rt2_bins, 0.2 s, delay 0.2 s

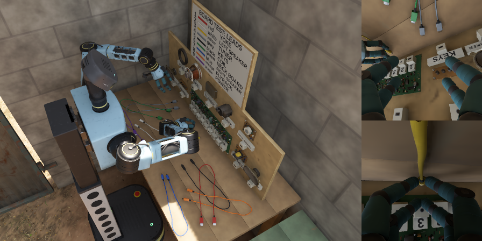R 524 73 28, 83 20 -52, -23 97 0, 7, tips 18 -11 131, 19 12 131, -19 5 130, -19 -6 130. L 472 275 196, 41 -24 -88, 50 87 0, 65, tips 19 41 131, 19 -40 131, -19 -41 131, -19 41 131. Base. Camera -48 -882 1318, 31 59 -75, 88 -47 0

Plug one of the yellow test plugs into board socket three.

0 126 128 128 128 128 128 255 128 128 128 128 128 128 128 128 128 128 128 128 128 128 128 128 128 128 105 128 128 128 128 128 128 128 128 128 128 128 128 128 128 128
